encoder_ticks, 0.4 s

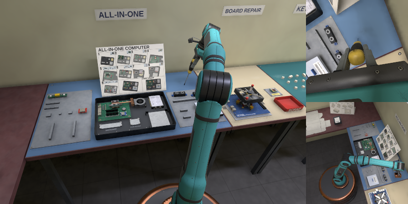R joints 16 15 80 18 88 80, 791 -142 161, 4 32 -95, 99 -13 -1, 32. Camera -293 213 786, 75 -8 -65, -7 -100 3
2235,2221,2954,2257,3054,2957,32

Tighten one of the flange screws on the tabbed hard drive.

2212,2216,2946,2176,3045,2985,30
